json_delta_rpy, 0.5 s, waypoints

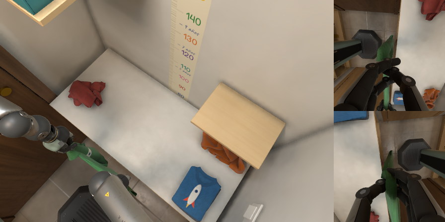R 401 -132 236, 1 1 -100, -100 0 -1, 0, tips 0 -5 143, 23 1 143, 0 12 149, -23 0 144. L 398 135 321, 0 0 -100, 100 -1 0, 0, tips 0 -8 140, 23 14 139, 0 -19 152, -23 13 139. Base. Camera 494 -283 1176, 28 21 -94, 61 -79 1

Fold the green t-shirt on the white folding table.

{"right": {"position": {"x": 0.0, "y": 0.0, "z": -80.0}, "rotation": {"roll": -0.4, "pitch": -3.8, "yaw": 0.1}, "thumb": {"thumb_x": 0.0, "thumb_y": 8.5, "thumb_z": -4.1}, "index": {"index_x": 0.0, "index_y": 0.0, "index_z": -0.1}, "middle": {"middle_x": 0.0, "middle_y": -14.0, "middle_z": -5.3}, "ring": {"ring_x": 0.0, "ring_y": -0.3, "ring_z": 0.6}}, "left": {"position": {"x": 0.0, "y": 0.0, "z": -80.0}, "rotation": {"roll": -0.1, "pitch": -1.8, "yaw": 0.0}, "thumb": {"thumb_x": 0.0, "thumb_y": -15.3, "thumb_z": -13.0}, "index": {"index_x": 0.0, "index_y": -0.3, "index_z": 0.0}, "middle": {"middle_x": 0.0, "middle_y": 35.7, "middle_z": -15.7}, "ring": {"ring_x": 0.0, "ring_y": -1.7, "ring_z": -0.1}}, "base": {"forward": 0.0, "left": -0.1, "turn_left": 0.0}}
